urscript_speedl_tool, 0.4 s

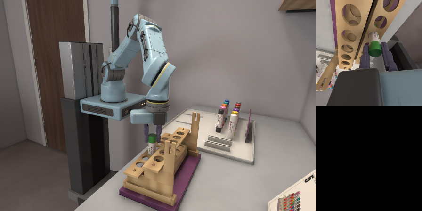R 4 259 527, 0 100 0, -99 0 -17, 25. Base. Camera 382, 1 28 96, 100 -4 0

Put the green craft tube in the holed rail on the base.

speedl(in_tool([0.000, 0.000, 0.001, 0.00, 0.00, 0.00]), a=5)
rq_move(114)
set_base([0.000, 0.000, 0.000])
